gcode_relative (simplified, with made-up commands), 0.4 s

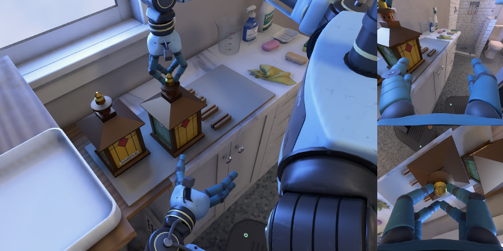R 461 -141 259, 0 0 -100, 81 58 0, 17, tips 18 -16 130, 19 17 131, -19 5 127, -19 -5 127. L 274 55 151, -1 -97 -24, -100 1 0, 112, tips 19 66 131, 19 -66 131, -19 -66 131, -19 66 131. Base. Camera 152 367 700, 30 -59 -74, -92 -40 -6

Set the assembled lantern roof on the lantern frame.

T1 G91 G1 X-4.4 Y-2.1 Z-0.3 A0.2 B0.0 C-15.5 S2.2
T1 M100 (index) 0.0 -0.1 -1.1
T1 M100 (ring) 0.0 0.2 -1.1
T2 G91 G1 X0.1 Y0.4 Z0.0
